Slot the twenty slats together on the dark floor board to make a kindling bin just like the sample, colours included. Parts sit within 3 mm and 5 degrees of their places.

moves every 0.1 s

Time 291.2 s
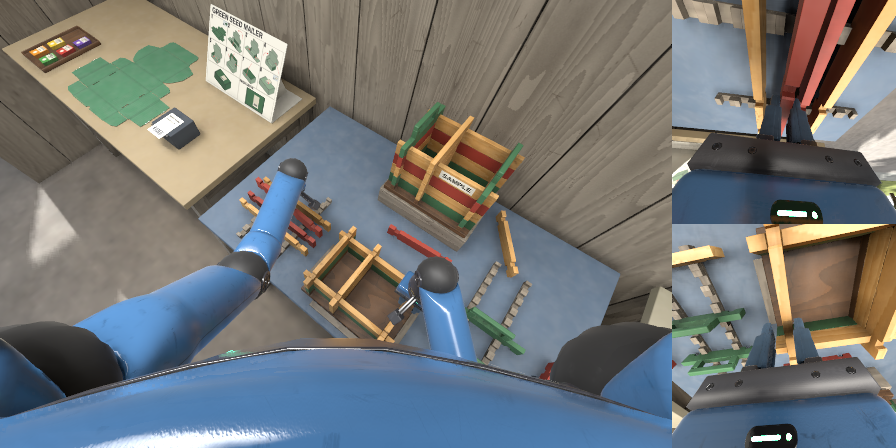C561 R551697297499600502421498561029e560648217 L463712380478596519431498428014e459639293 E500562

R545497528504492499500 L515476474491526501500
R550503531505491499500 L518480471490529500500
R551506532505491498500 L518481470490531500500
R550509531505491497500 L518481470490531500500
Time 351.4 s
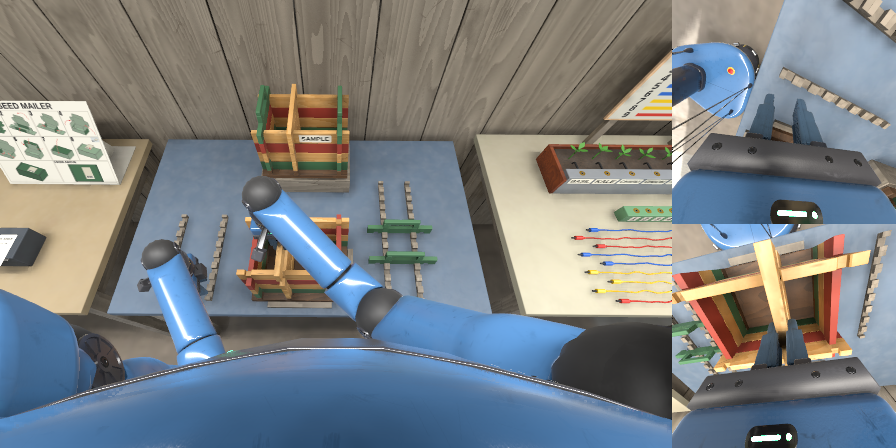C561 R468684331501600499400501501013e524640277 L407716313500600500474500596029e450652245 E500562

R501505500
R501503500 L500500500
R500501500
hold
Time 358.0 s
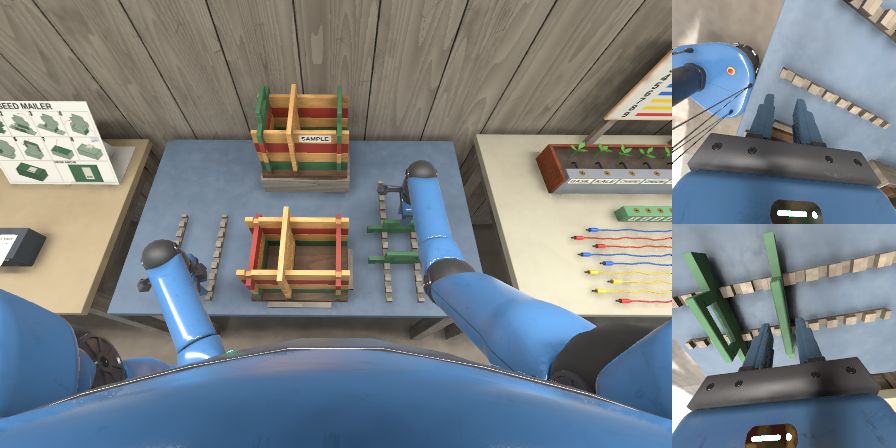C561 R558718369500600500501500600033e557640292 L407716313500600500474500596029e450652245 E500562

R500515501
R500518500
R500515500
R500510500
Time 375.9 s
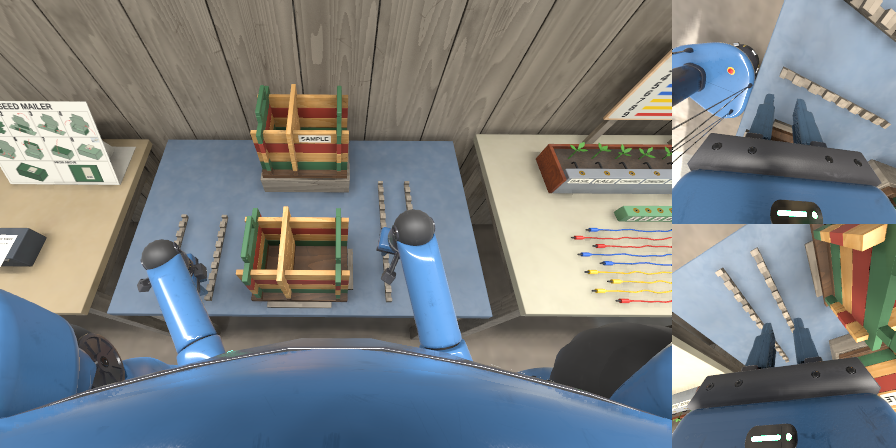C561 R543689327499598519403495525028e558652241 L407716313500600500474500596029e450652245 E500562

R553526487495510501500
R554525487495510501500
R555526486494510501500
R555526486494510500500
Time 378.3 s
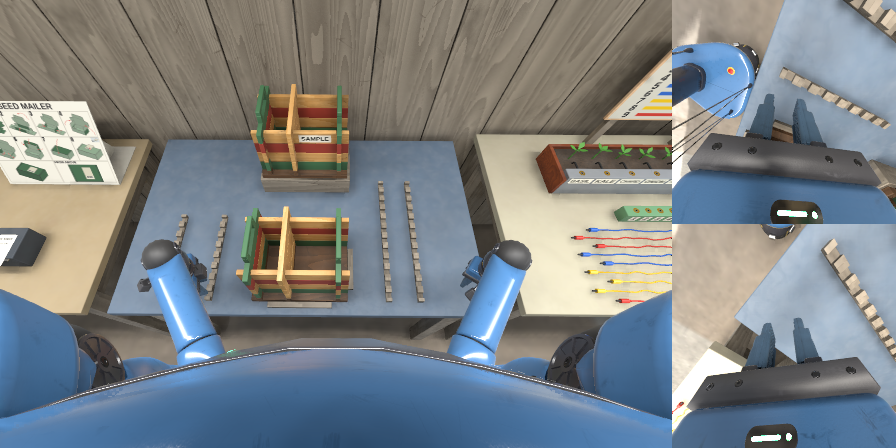C561 R599716312500600500419499558028e557652245 L407716313500600500474500596029e450652245 E500562

done
